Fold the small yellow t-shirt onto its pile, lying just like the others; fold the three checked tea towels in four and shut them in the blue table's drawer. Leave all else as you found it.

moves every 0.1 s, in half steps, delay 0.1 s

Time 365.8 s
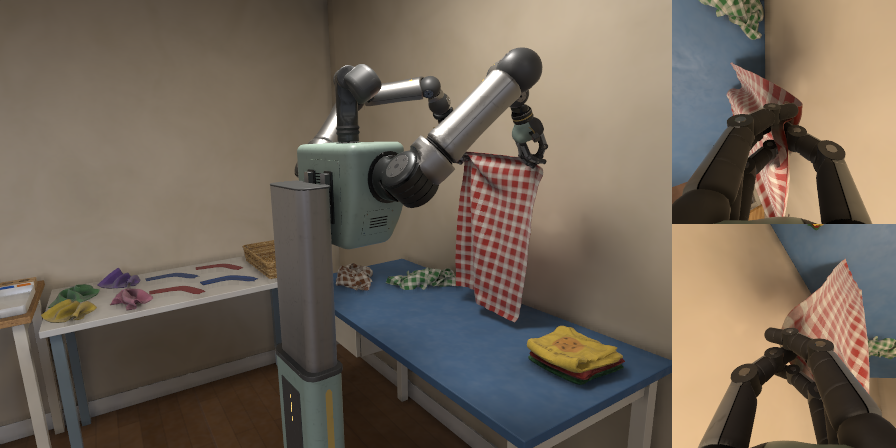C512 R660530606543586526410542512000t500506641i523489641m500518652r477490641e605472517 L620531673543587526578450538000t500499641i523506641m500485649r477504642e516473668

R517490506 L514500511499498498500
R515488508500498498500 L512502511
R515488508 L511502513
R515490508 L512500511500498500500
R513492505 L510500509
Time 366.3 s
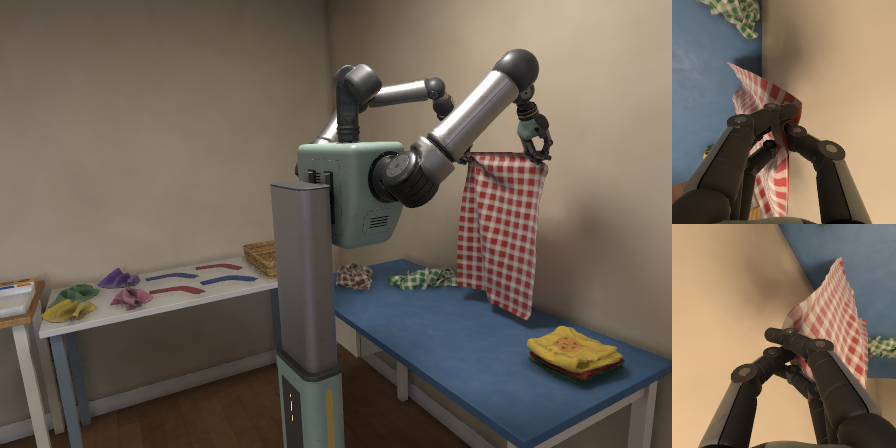C512 R665528609543586526410542510000t500506641i523489641m500518652r477490641e605472521 L625532677543586525577450540000t500499641i523506641m500485649r477504642e520474667

R512492503498498500500 L508500508
R508494502 L505500505
R502496500 L501500504499498498500
hold
R499496498
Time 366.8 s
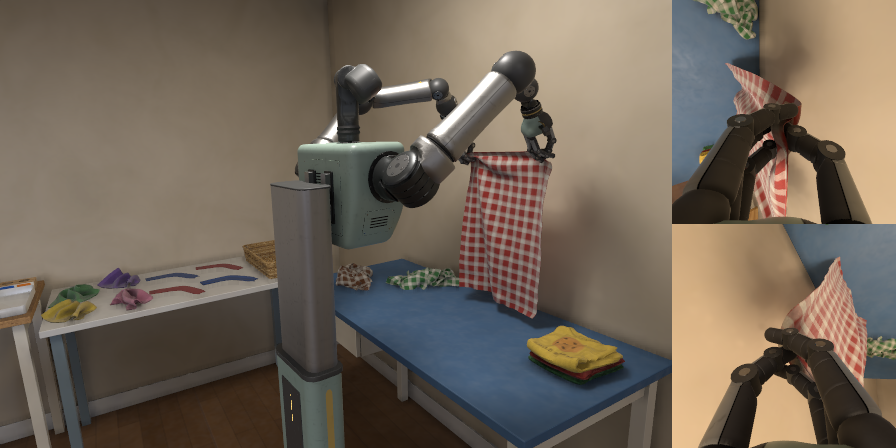C512 R667527610543587526410542509000t500506641i523489641m500518652r477490641e604472524 L627533678543586525576450541000t500499641i523506641m500485649r477504642e521475667

hold
hold
hold
hold
hold
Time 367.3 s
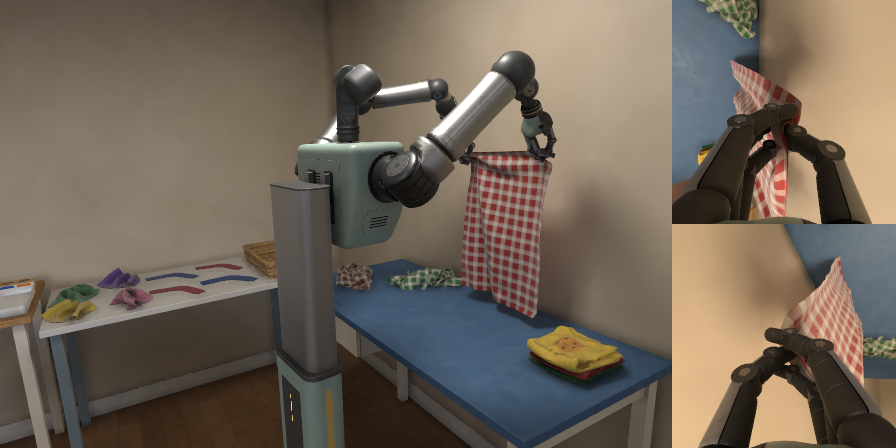C512 R668527610543587526410542509000t500506641i523489641m500518652r477490641e604472524 L627533678544586526576450541000t500499641i523506641m500485649r477504642e521475667

hold
hold
hold
R497498497
hold
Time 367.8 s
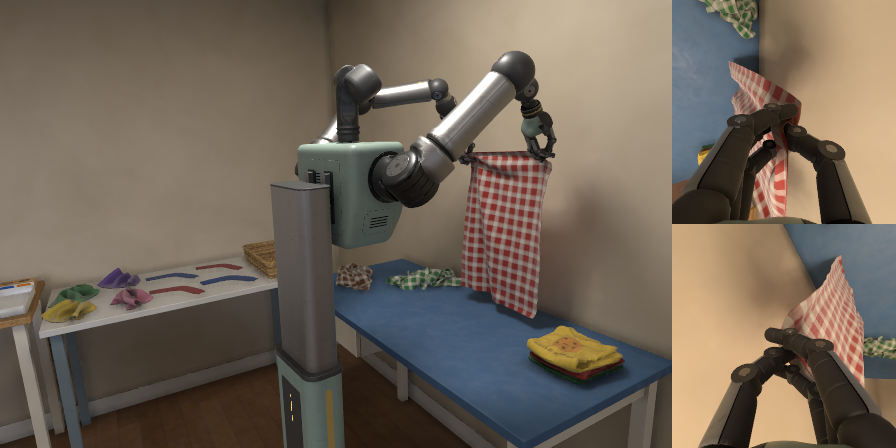C512 R668527610543587526410542509000t500506641i523489641m500518652r477490641e604472524 L627533678544586526576450541000t500499641i523506641m500485649r477504642e521475667

hold
hold
hold
hold
hold
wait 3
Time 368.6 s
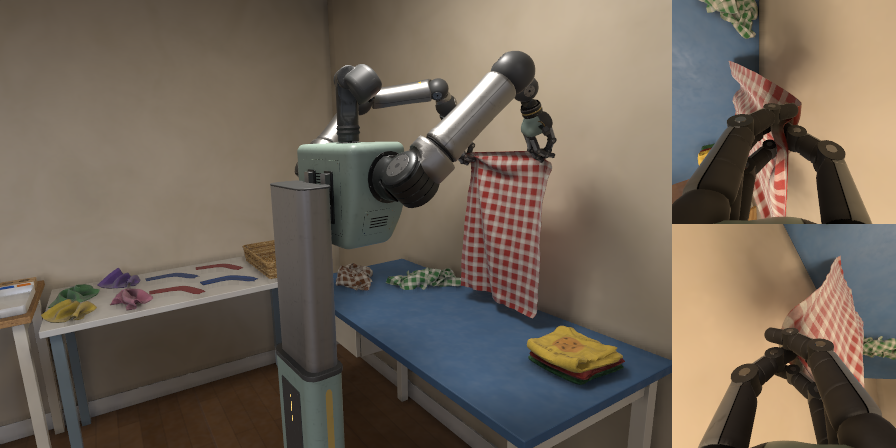C512 R667527610543587526410542509000t500507641i523489641m500518652r477490641e604472524 L627533678544586526576450541000t500499641i523506641m500485649r477504642e521475667

hold
hold
R497506497e499500506 L496506499
R495516495 L494516499500500502500
R493530494500500502500 L491532496
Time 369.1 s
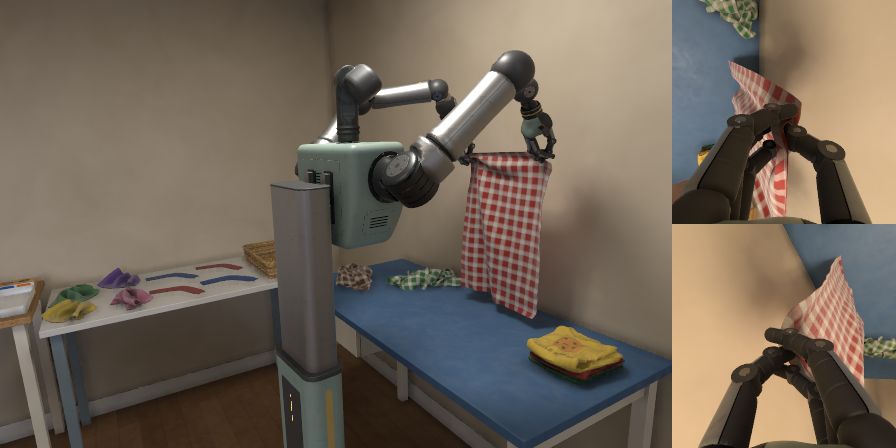C512 R667528610543586526410542509000t500506641i523489641m500518652r477490641e604472524 L627535678543587525576450541000t500499641i523506641m500485649r477504642e521476667

R490544491497500503500 L489544493497500503500e506514510
R484550490497500505500 L483552492497500505500
R477552486496500507500 L476554488496500507500
R466548480496500507500 L463550481496500507500
R455542475496500507500 L455542475494500507500
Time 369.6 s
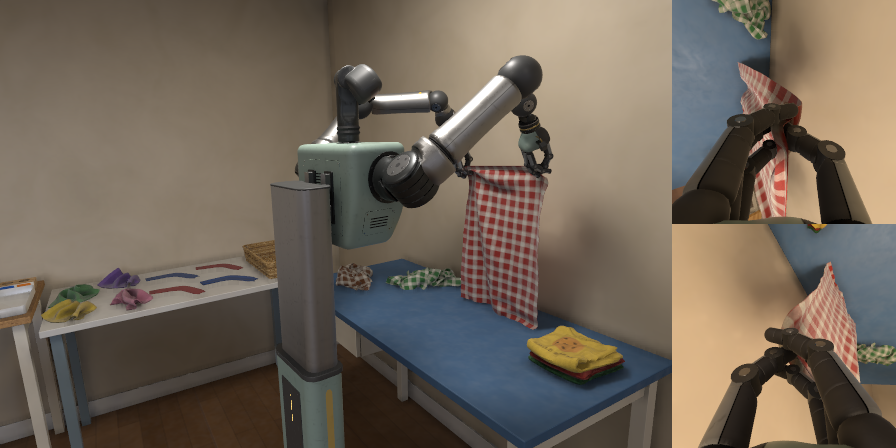C512 R663542607538589523408538507000t500507641i523489641m500518652r477490641e608476520 L622548676538589523579455542000t500499641i523506641m500485649r477504642e520479671

R446540469496500509500 L445540471494500507500
R440538465494500509500 L440538465494500509500
R440538465494500509500e505504479 L440538465494500509500
R442538466496500509500e505504481 L442538466494500509500
R444540466495500511500 L446540469493500511500
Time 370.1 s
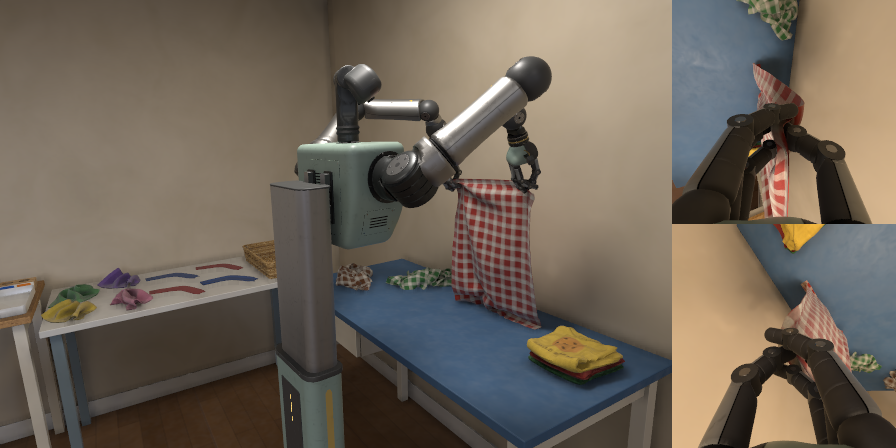C512 R648552599532593519405531506000t500506641i523489641m500518652r477490641e610477513 L608559667532593519582463544000t500499641i523506641m500485649r477504642e515481677

R448542469493500511500 L449540472493500511500e494508509
R451544472493500511500 L453542473493500511500
R451544472493500511500 L453542473493500511500
R451542472493500511500 L453542473493500511500
R451542472493500511500 L455542473493500511500
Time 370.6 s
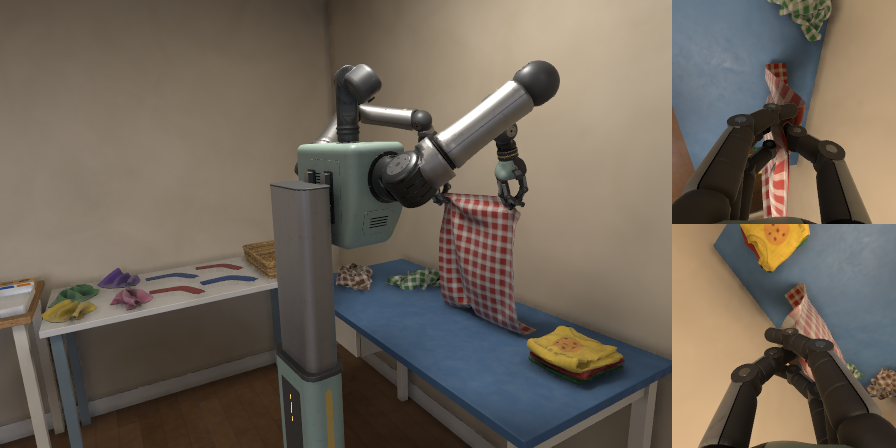C512 R635564591523596514403522504000t500506641i523489641m500518652r477490641e612481509 L595571660523596514585474546000t500499641i523506641m500485649r477504642e513484680

R451544472493500513500 L455544475493502511500
R453546473493500513500 L455542475493500511500m500522491
R455544475493500511500e508514500 L455542475493500511500
R455544475493500511500e508512500 L457544473493500511500
R453544473493500511500 L455544473493500511500
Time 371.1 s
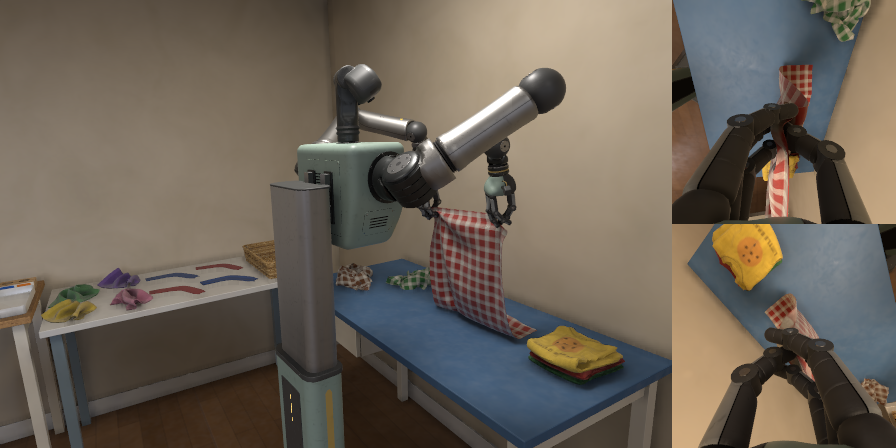C512 R623577584513599508401512503000t500506641i523489641m500518652r477490641e615485507 L583583653513599508587485547000t500499641i523506641m500485649r477504642e513490683

R453546473493500511500 L455544475493500511500
R455544473495500511500 L456544475493500511500e507518506
R453546473495500511500 L455546475493500511500e509518506
R453544473493500511500 L457542473493500511500e508522508
R453546473493500511500 L455544473494500509500e510526509
